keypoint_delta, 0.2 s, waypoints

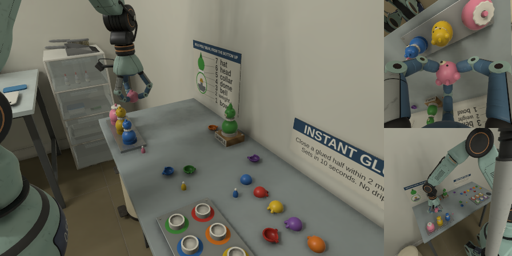R -211 314 803, 1 100 -1, 50 1 87, 32, tips 0 -24 131, 21 12 132, -21 12 131. Base. Camera 1239, -2 47 88, 100 4 0

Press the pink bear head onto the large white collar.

R458501532507500513492500488t500510494i486491491m514492491
